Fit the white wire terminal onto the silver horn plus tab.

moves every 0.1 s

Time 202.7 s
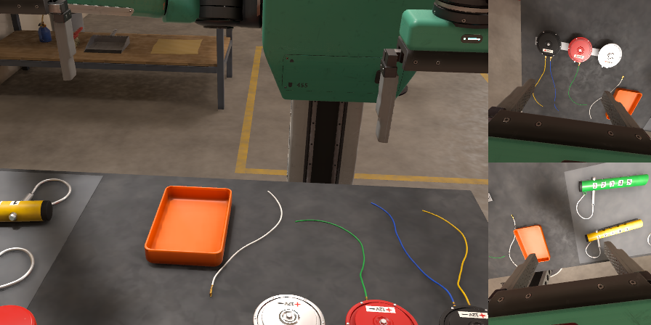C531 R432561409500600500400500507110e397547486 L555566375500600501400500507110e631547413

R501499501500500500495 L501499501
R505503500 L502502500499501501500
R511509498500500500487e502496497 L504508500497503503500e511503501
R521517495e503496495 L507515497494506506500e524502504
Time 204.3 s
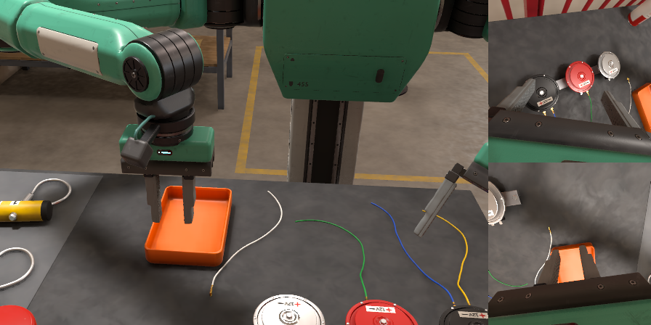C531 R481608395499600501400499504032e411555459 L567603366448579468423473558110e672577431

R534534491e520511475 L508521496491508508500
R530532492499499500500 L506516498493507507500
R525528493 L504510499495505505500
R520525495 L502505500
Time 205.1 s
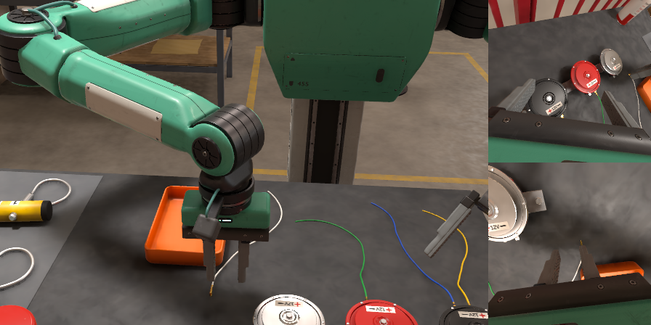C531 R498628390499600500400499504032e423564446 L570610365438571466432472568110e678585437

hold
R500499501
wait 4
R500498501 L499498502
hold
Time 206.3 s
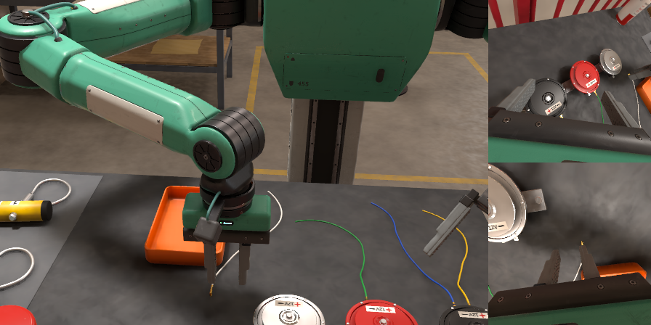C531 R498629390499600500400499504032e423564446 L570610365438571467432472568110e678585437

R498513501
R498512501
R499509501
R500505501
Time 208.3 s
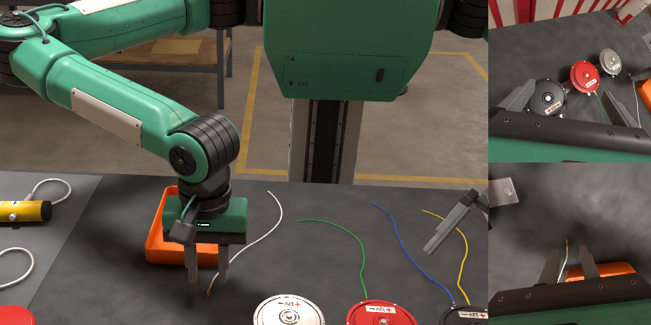C531 R490633395500600501400500505032e417566452 L569610365438571466432472568110e678585437

hold
hold
hold
hold
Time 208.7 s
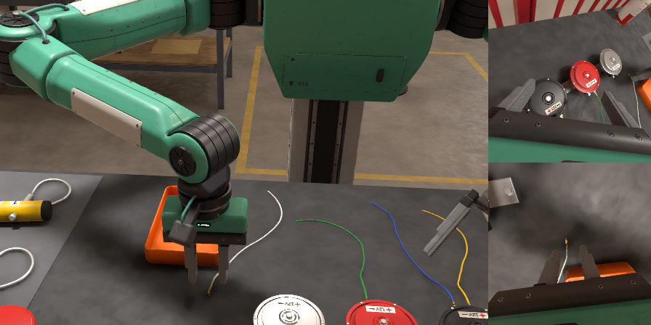C531 R490633394500600501400500505032e417566452 L570610365438571467432472568110e678585437

hold
hold
R500501494499504500493
R500503488499508500487
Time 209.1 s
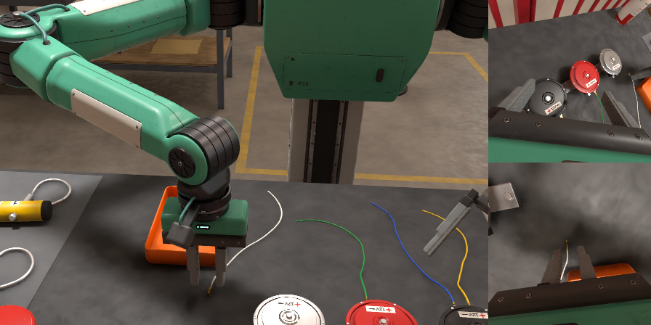C531 R490633393500600500400500507025e417567451 L570610365438571466432472568110e678585437

R500505486500508500500
R500506489500507501497e508501492
R500506494e506501494
R500504497e503502497
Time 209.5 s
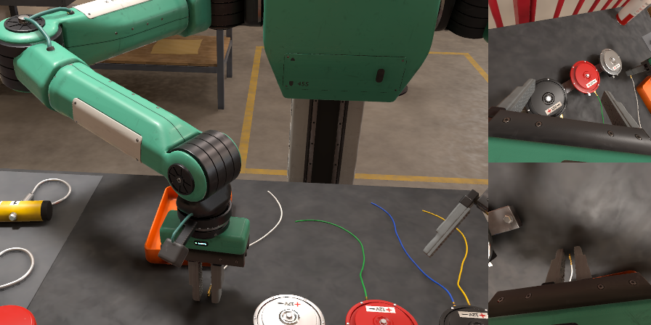C531 R490636388499600500401499516016e420567449 L570610365438571467432472568110e678585437

R500502500e502502498
Re501501499
R500500501
R500500501500500500484
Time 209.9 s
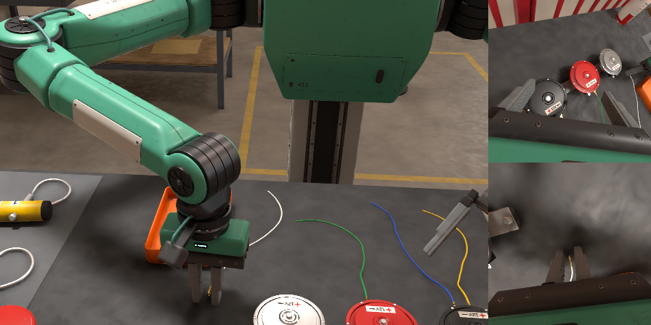C531 R490637388500600500401500516016e420567448 L570610365438571466432472568110e678585437

hold
hold
hold
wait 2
R501491501500500499500 L494500506502498501491
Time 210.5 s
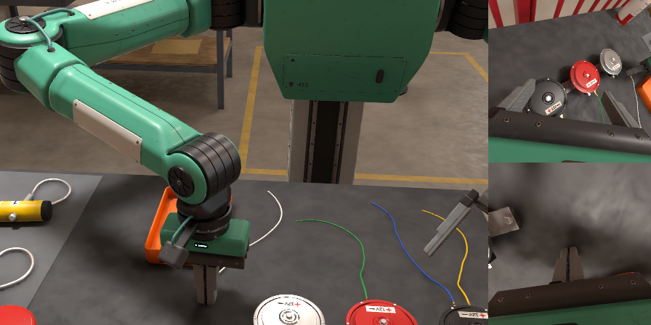C531 R490637388500600500401500516002e420568448 L570610365438571466432472568110e678585437

R504483500499500498500 L486500511506496501472
R509482500498499493500 L476501518510494502500
R513489501499499488500 L470501523513493503481
R515493501499498484500 L466502526514492504500
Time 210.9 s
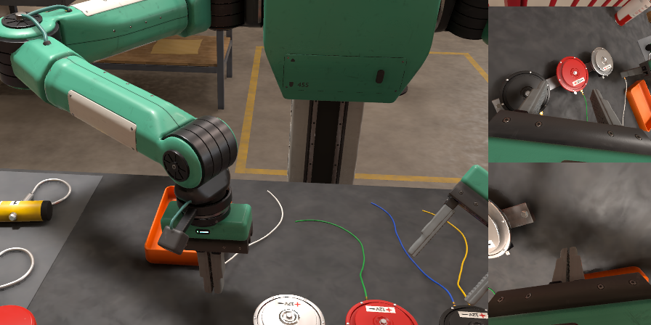C531 R494631388509600499402509515002e419567450 L560610371438573471428461557063e673586434

R516495501498498482500 L465502526514491504480
R517495501497498481500 L465502527515491504500
R517494501497499481500 L465501527515492504485
R517494501498498482500 L466501526515492504500
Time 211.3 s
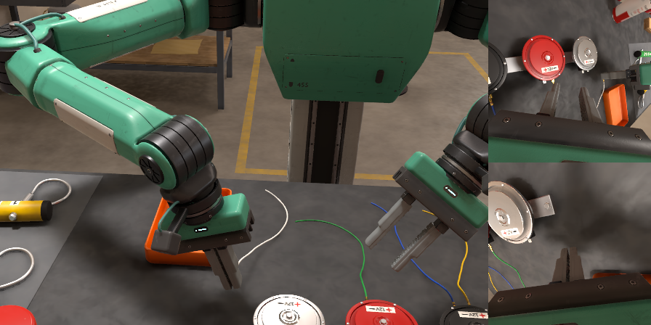C531 R501629388535594496407535512002e414572455 L545611382437575479424446538028e664589428

R516494501498498482500 L465501526515491504500
R516494501498498482500 L466502526514491504500
R516494501497499482500e496515509 L466502525514492504500
R516493501497499482500e497514508 L468504522512493503500
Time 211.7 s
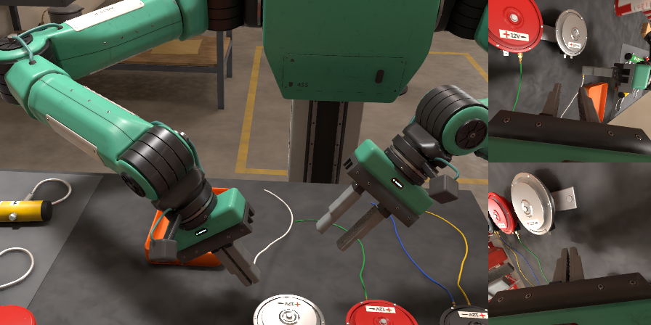C531 R507627388558581495419559508002e412578460 L530613392435574487424436515028e653593424

R515493501498498483500e498515507 L471507517510495503500
R512495501499498487500 L476512510506497502500e480507495
R508496501499499491500 L482515503e484506497
L488512499
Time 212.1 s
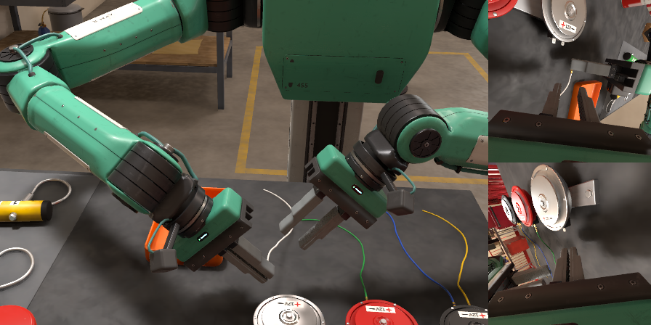C531 R512625388573568495432574505002e411583462 L519618396433574490425433505028e644596422

R502499501 L492508500
L497504501
hold
hold
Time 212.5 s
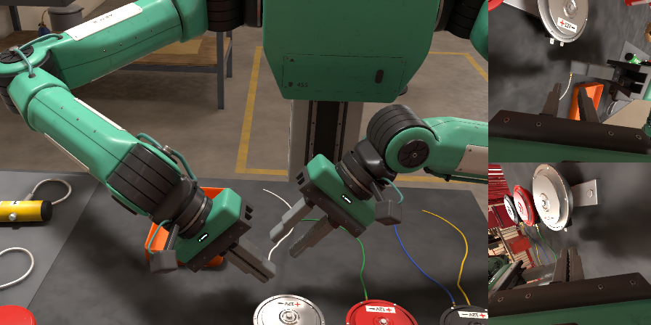C531 R512625388574567495433574505002e411583462 L517620396433574491426433505028e642597422

hold
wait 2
R502499502 L502498500
R503499502
hold
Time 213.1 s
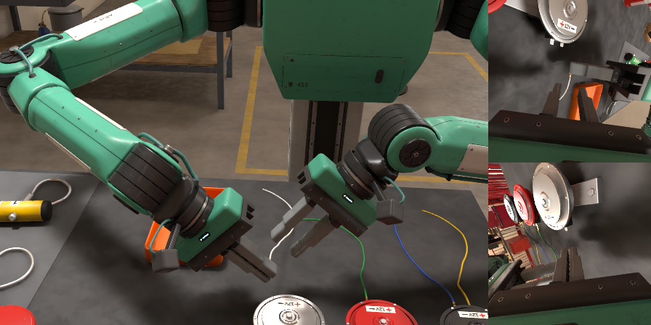C531 R513625388574567495433574505002e411583462 L517620396433574490426433505028e642597422

hold
hold
L498504499501501500496
L494509497502501500492
L492510497
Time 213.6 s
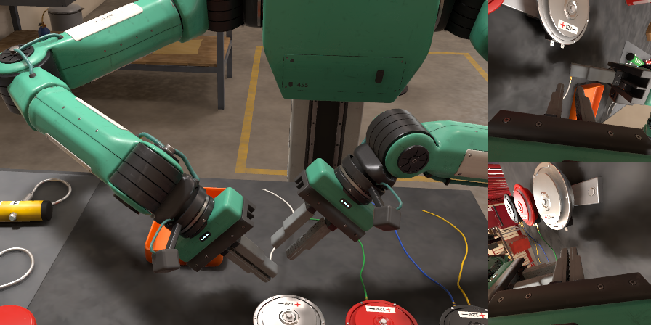C531 R513625388574567495433574505002e411583462 L517621395433574492426433505020e641598422

L492509499500501500500
L493508499
L495506500500500500496
L496504500
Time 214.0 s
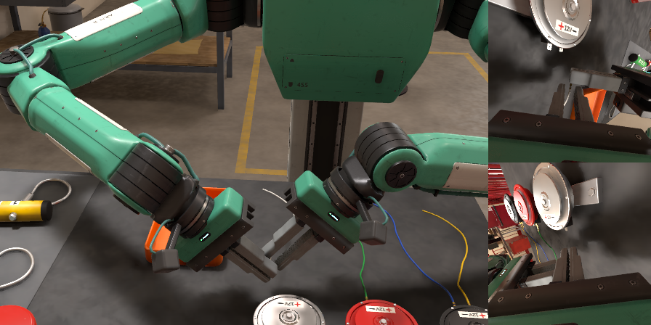C531 R513625388574567495433574505002e411583462 L513626394433574493425434505016e638600422

L498503500
hold
L500500501
L501499501500500501484
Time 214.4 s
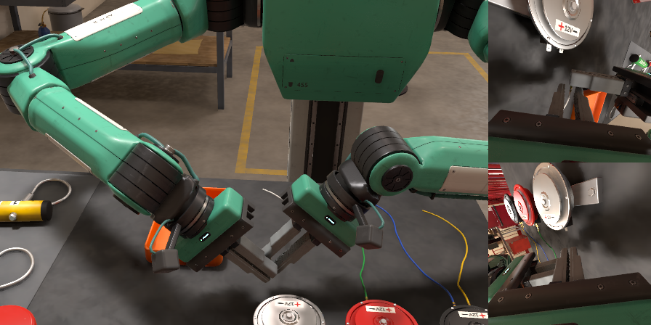C531 R513625388574567495433574505002e411583462 L512627394433574493425434505016e637600422

L501499501
L501499501500500500500
hold
hold
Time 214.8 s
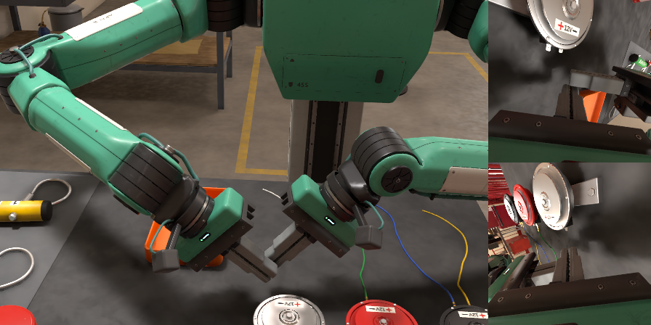C531 R513625388574567495433574505002e411583462 L512627394433574493426433505002e637600422

R501499501500500500516
hold
hold
hold
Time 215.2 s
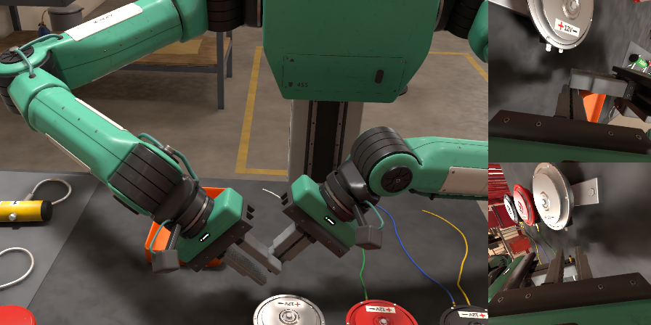C531 R513625388574567495433574505018e411583462 L512627394433574493426433505002e637600422

R501499501499500500504
hold
R497495501
R490489501
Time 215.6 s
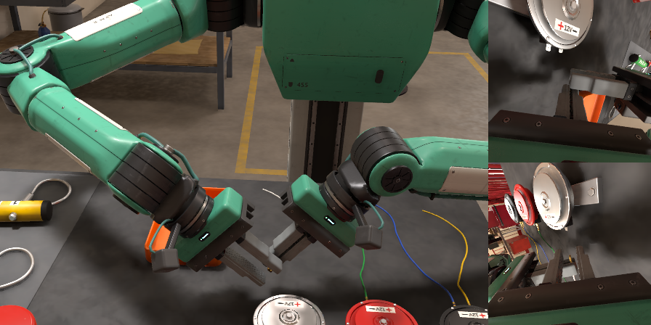C531 R512624388574567495433574504022e411583463 L512627394433574493426433505002e637600422

R478482501499500498517 L503500500500500498500
R467476501497498495500 L505501500499500493500
R459474499494497492532 L506502500498500489500
R455475497492495489500 L508503498498500485500
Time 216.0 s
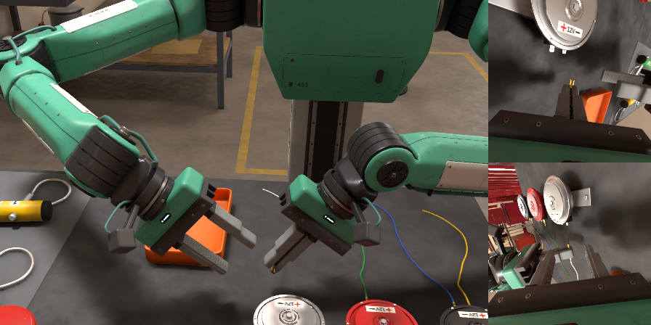C531 R499615388579561493438579499060e405581471 L513628394440579492420440505002e635597420

R459479496492495489540 L509503498499500485500
R469484497493496491533 L508501498499500488500
R478487498494497493500e499512508 L507501499499500490500
R480487498494497494500e507533505 L506501500499500491500
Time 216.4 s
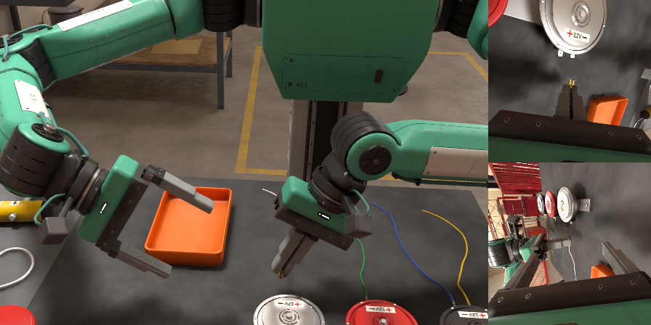C531 R486609386586550493449585488104e402584478 L516629393454588491411454506002e631590417

R478487498495497493506e516551503 L506501499498500491500
R475487498495497493500e525559499 L507502499498500489500
R474487498494497493500e532558493 L508501498499499487500
R479489498495497494500e533547489 L509501498499499486500
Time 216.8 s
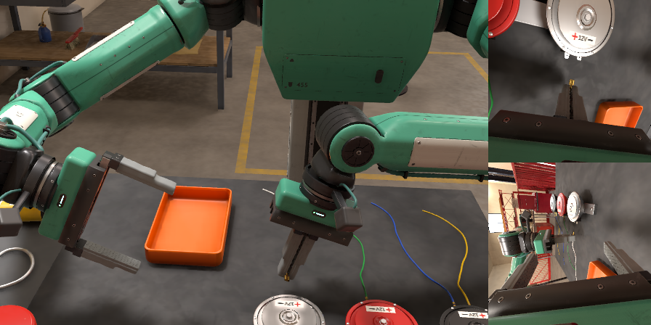C531 R473603385592539493460589478110e411606478 L519630392470595489405471507002e626585415

R485492499497498495500e529534487 L510501497498500486500
R492495500498499497500e519519490 L508501497498500487500
Re509508494 L506501495498500488500
L503500493499500490500
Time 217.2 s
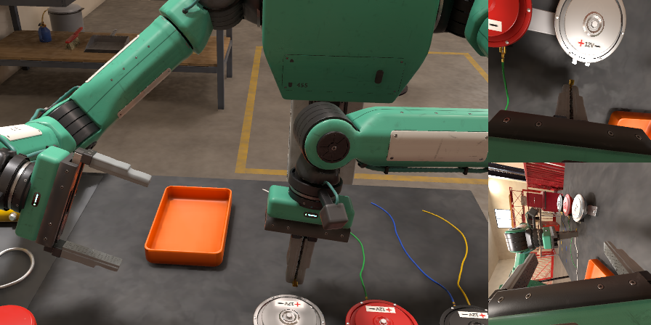C531 R468601385594534493465590474110e418616476 L521631390489599487401490507002e619580413

R502498501 L502500492499500492500
L502500493499500494500
L501500495499500496500
L501499498
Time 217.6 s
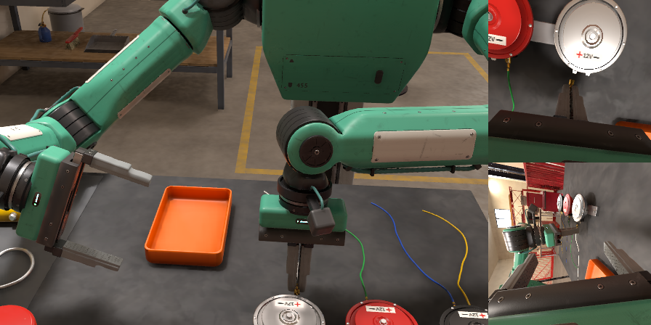C531 R468601385594534493465590474110e418616476 L522631387499599486400500507002e614577412

L501499500500500499500
hold
hold
L500498500502500500500
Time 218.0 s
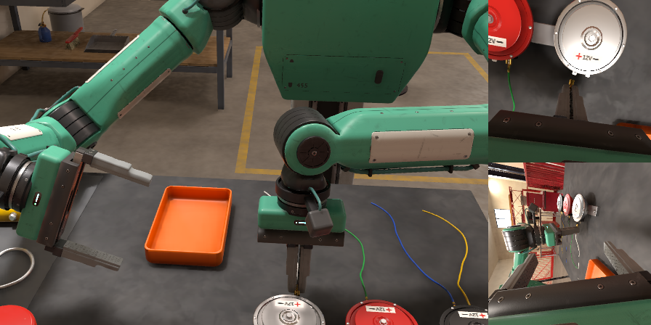C531 R468601385594534493465590474110e418616476 L522631387500599487400501507002e613577412

L500498499504499501500
L500499498
L500499498502500500500
L500499498
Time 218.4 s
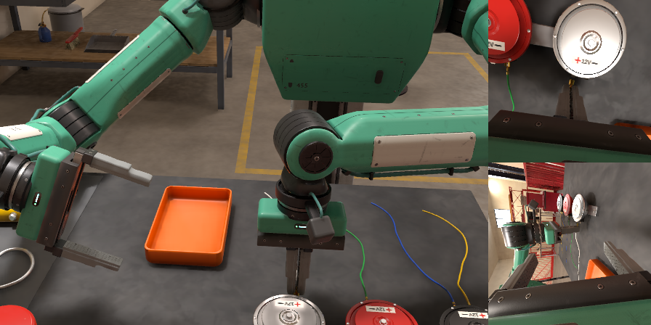C531 R468601385594534493465590474110e418616476 L521631386499600490400500506002e612577412

L500499497
L501499496
L501499496
L501499495
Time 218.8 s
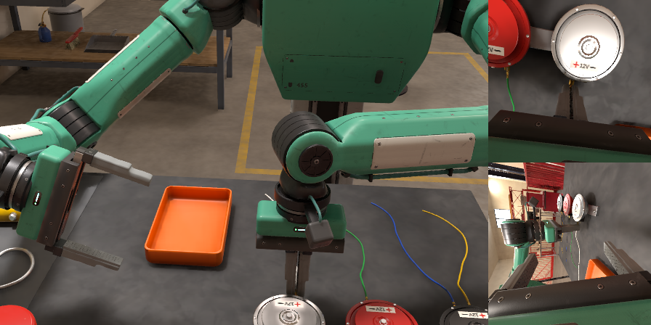C531 R468601385594534493465590474110e418616476 L521631384499600492400500507002e611577412

R501499500 L500499494
L500500492
L500500491
L500500490
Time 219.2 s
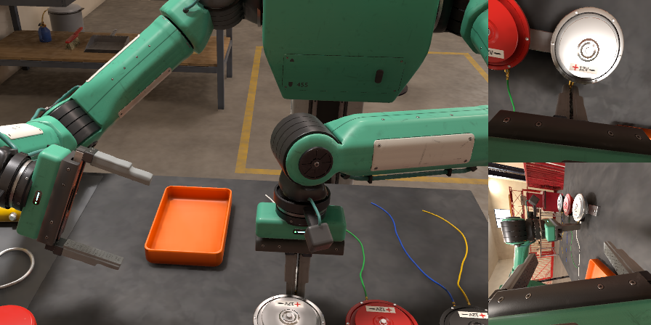C531 R468601385594534493465590474110e419616475 L521631384500600493400500507002e610577412

R501500500 L500500489
L500499489
L500499490
hold
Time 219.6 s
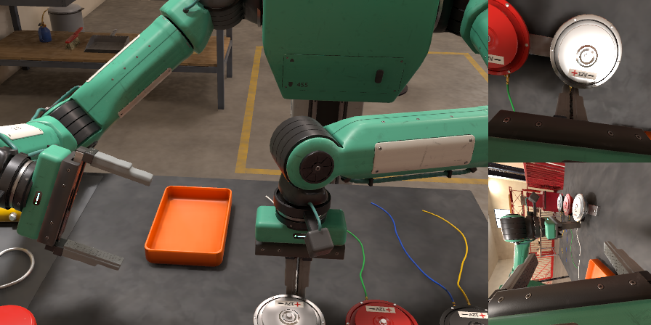C531 R469601385594534493465590474110e419616475 L521631382500600493400500507002e610577412

L500499491
hold
hold
L501499494
L501499497
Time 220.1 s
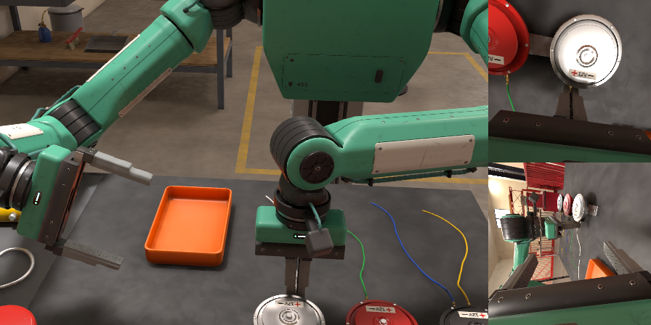C531 R468601385594534493465590474110e419616475 L521631382500600493400500507002e610577412

L501499501
L501499503
hold
R501498502
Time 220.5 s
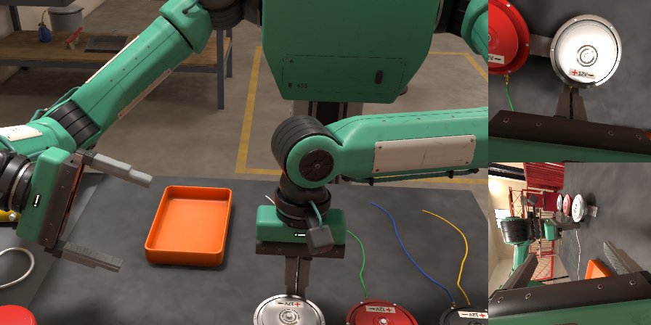C531 R468601384594534493465590474110e419616475 L521631382499600491400500506002e611576412

hold
hold
L501498504501500500515
L501498504501500500514
hold
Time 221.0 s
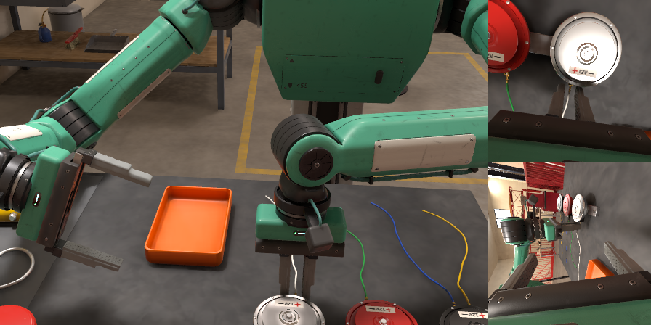C531 R468601385594534493465590474110e418616476 L521631383499600492400500507016e611576412

hold
L502495500
L501485502
L501473507499500500520
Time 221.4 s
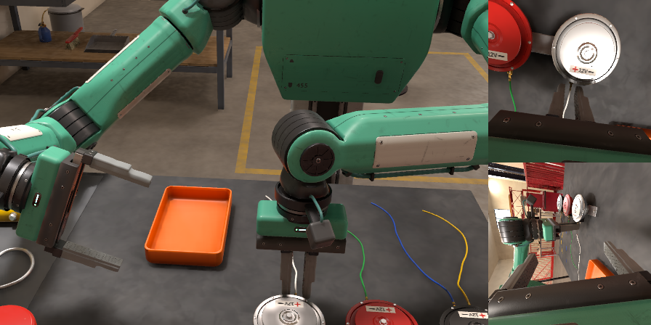C531 R468601384594534493465590474110e419616476 L521629383499600492400500506016e611575412

L502462514
L503458518500500500540
L503460520501500500529
L502468517500500500519
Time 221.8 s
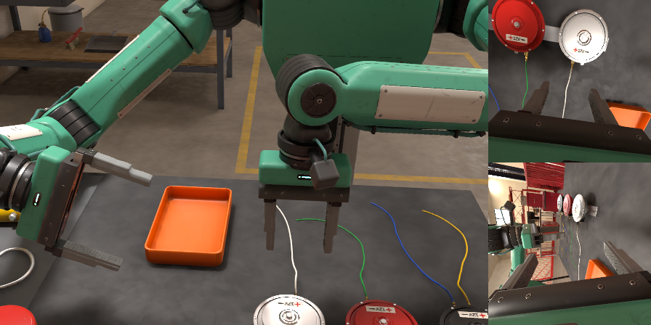C531 R468601385594534493465590474110e419616476 L522614388499600491400500507065e613567411

L502478512
L501487508
hold
hold
